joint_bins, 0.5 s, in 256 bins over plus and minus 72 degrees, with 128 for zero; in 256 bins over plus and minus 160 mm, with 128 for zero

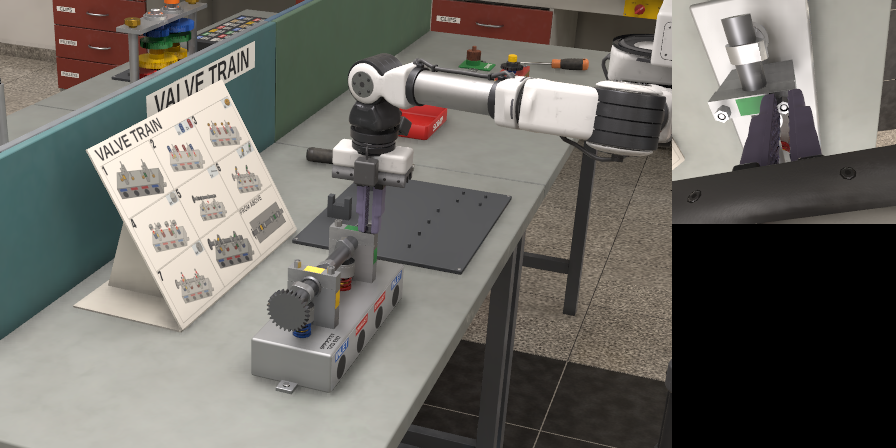R joints -95 104 88 113 -104 -86 -110, 601 272 1014, 0 -1 -100, -100 -4 0, 9. Torso joints 683. Base. Camera 146 1753 1671, 30 -87 -39, -94 -34 3

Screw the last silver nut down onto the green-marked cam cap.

129 120 123 127 133 120 229 1 129 128 128 128
